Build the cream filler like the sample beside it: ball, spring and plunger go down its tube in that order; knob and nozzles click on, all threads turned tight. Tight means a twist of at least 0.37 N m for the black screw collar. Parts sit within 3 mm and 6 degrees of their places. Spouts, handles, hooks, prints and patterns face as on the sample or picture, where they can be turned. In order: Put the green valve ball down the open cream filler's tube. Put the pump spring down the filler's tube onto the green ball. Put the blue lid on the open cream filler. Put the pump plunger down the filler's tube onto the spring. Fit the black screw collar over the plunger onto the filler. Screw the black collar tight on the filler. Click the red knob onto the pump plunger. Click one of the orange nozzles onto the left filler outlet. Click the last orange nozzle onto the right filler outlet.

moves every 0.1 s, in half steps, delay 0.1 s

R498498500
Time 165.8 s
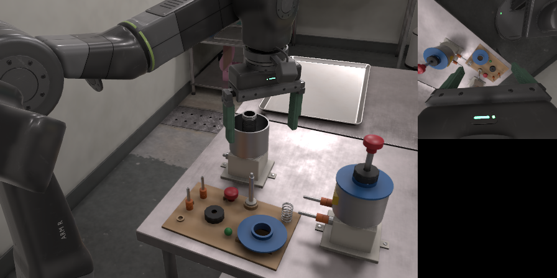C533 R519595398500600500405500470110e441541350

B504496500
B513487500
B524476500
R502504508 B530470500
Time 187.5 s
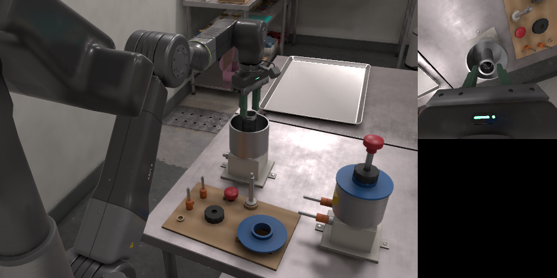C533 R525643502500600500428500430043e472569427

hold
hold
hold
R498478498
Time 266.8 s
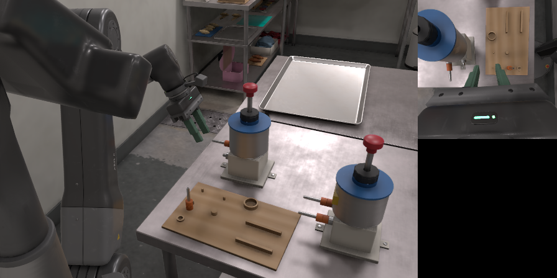C533 R490648478539591484461500408036e446552409

R475504448514500534500
R475516454516500536500
R478528460516500536500
R480540464514500534500
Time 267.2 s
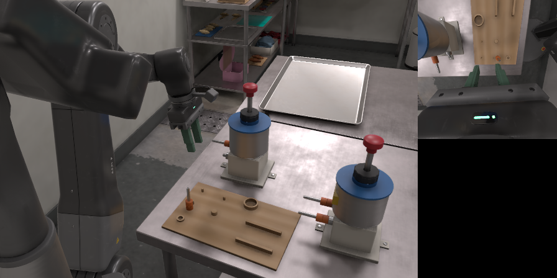C533 R484650466510599496460501408036e448546393

R482548470514500534500
R482560476516500536500
R484572482516500536500
R486578486514500532500
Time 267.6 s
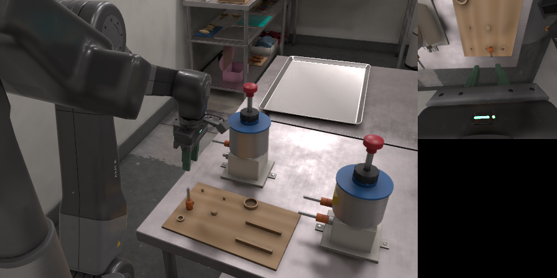C533 R480663460483598508460500408036e454547395

R490578490512500530500
R492564496510500522500
R494546498506500514500
R494526498504500508500
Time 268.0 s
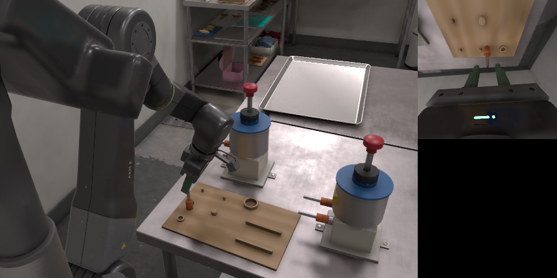C533 R479677459466593515460500408036e461551403

R498514498502500506500
hold
hold
R498500498
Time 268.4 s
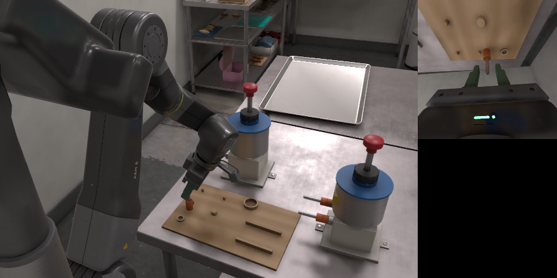C533 R478681459461591517460500408036e464553406

hold
hold
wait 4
R498514498
R496532498
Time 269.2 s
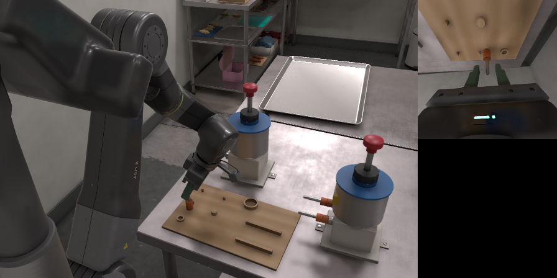C533 R478681459461591517460500408036e464553406

R498540498
R498536498
R498528498
R498518498
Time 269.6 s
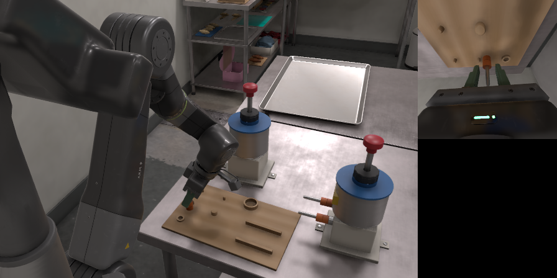C533 R478690459461591516460500408036e468557412

hold
hold
R498500498500500500474
hold
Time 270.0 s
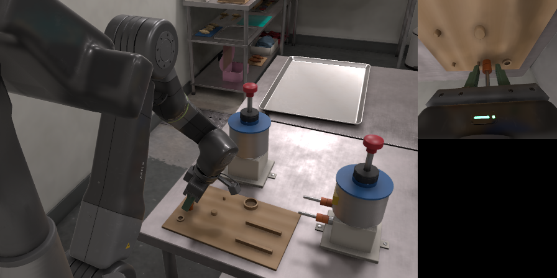C533 R478692459461591517460500408036e468558413

hold
R500498500
hold
hold
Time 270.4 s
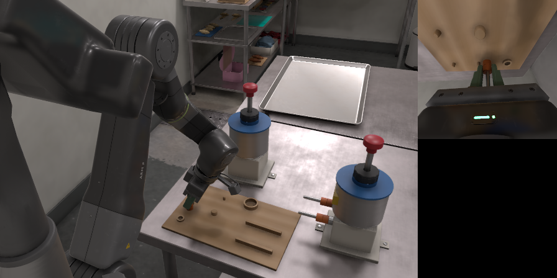C533 R478692459461591516460500408019e468558413

R498498498
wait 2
R500480498500500496500
R500462498498500494500
R500458502494500488500
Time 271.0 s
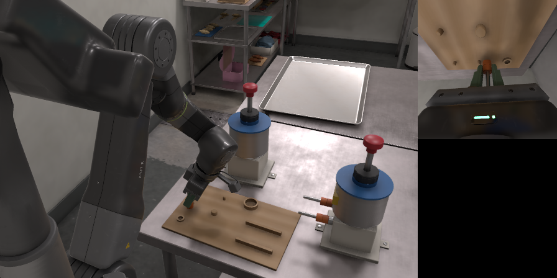C533 R478688459463592516460500408019e466556410

R506468510492500480500
R510482524488500472500
R514494536486500468500
R514500542486500466500
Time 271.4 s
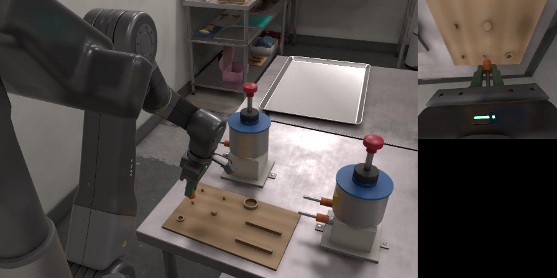C533 R481683464481598507460499408019e458554410

R514498542486500466500
R514498542486500466500
R514498540486500466500
R514496540486500466500
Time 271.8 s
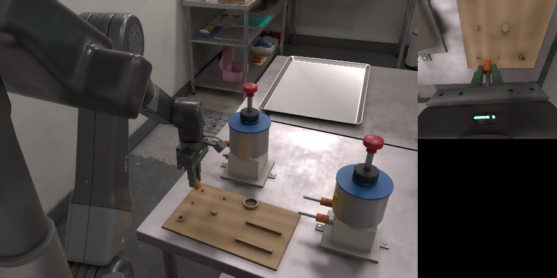C533 R484683473507600496460499408019e452558418

R514496540488500466500
R514496540486500466500
R514494540486500466500
R516494540486500466500
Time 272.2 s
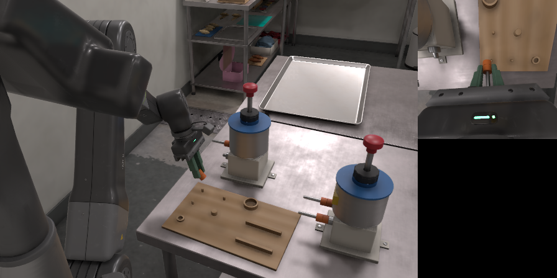C533 R487682482529595487460500408019e449562425

R516494538486500466500
R514492538486500464500
R512490540486500464500
R512492540486500466500
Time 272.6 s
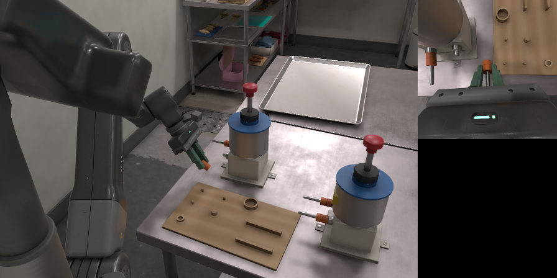C533 R490681491552582477460500408019e444571436

R514492540486500466500
R514490540484498466500
R512490540484500466500
R514496532486500468500
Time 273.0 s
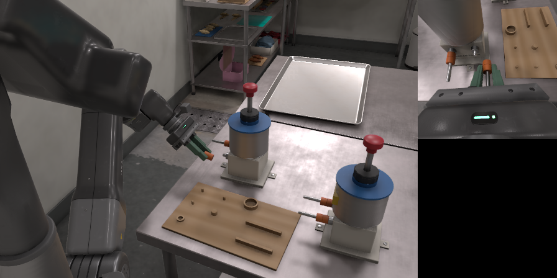C533 R493679501573560468460500408019e440587449

R516500524488500472500
R518504512492498478500
R516508502494498484500
R512506496496500490500
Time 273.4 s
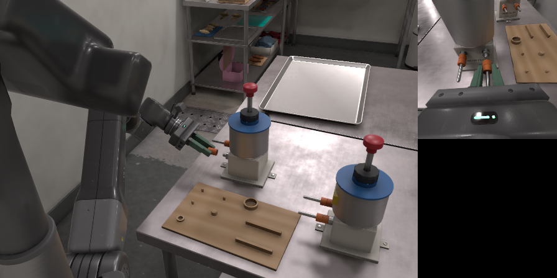C533 R497680505582545465460500408019e440597455

R508504496
hold
R500500496500500500500
hold
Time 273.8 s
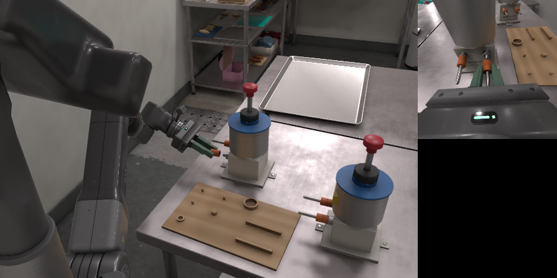C533 R498681505583543464460500408019e441599456

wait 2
R508498494
R516500490
R520500488
R518498488
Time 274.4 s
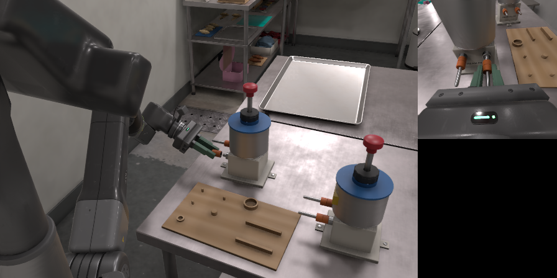C533 R501682504583543464460500408019e443598456

R518498490
R520500488
R524502486
R530504484
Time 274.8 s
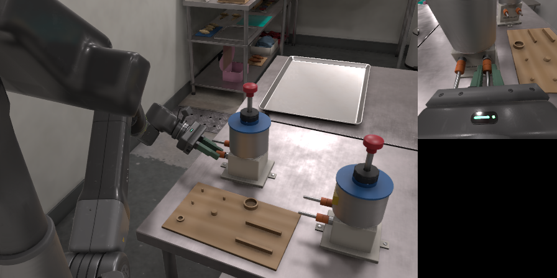C533 R503681503583543464461500408019e444597455

R534506482
R534506482
R534506480
hold
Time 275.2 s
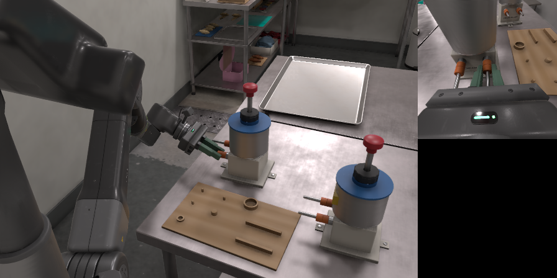C533 R504681502583543465461500408019e445596455

hold
R522504486
R512502490
R506500494
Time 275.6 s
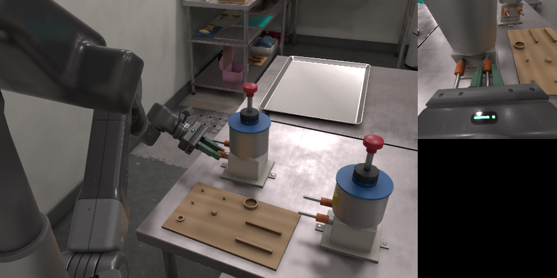C533 R504681502583543465461500408019e445596455

R504500494
R502498496
R500498496
hold
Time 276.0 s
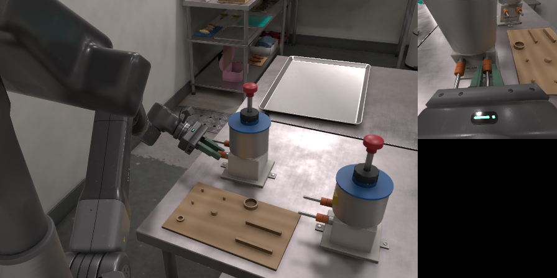C533 R504681502583543464460500408019e444597455

hold
R498498496500500500514
hold
hold
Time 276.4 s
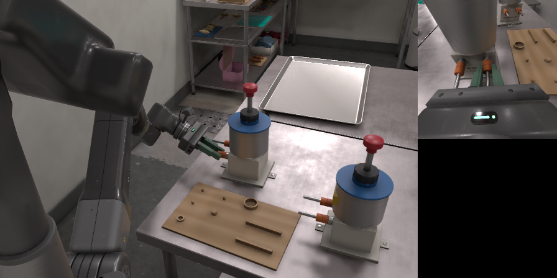C533 R504681502583543464461500408019e444597455

R496498498
hold
hold
hold
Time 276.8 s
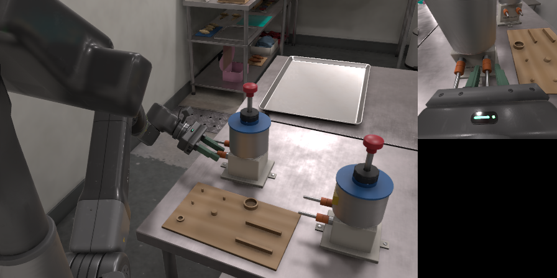C533 R503681503583543464460500408033e444597455

hold
R482488504
R464478512
R454466519
R454456519
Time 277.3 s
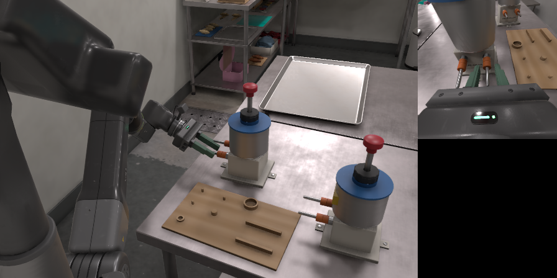C533 R497677505583543464461500408033e440596455

R458444516
R464436514
R474446508
R482462504
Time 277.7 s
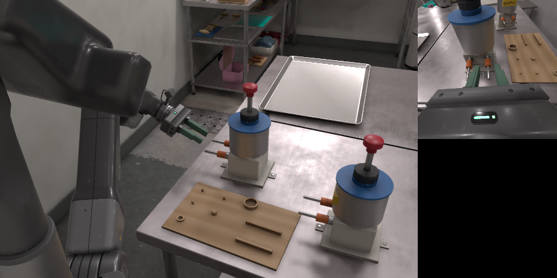C533 R489665509583543464461500408033e436592452

R488478502
R494486500
R498492500
hold
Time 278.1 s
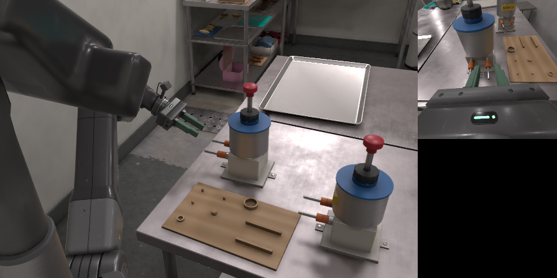C533 R488662509583543464460500408033e435591451

hold
hold
hold
hold
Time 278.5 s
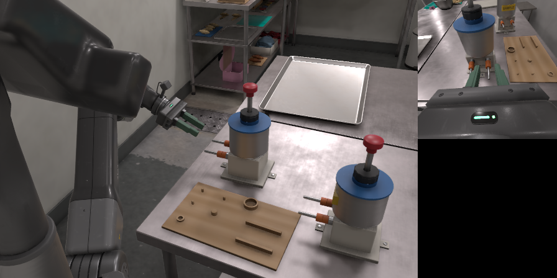C533 R488662509583543464460500408033e435591452

hold
hold
hold
hold
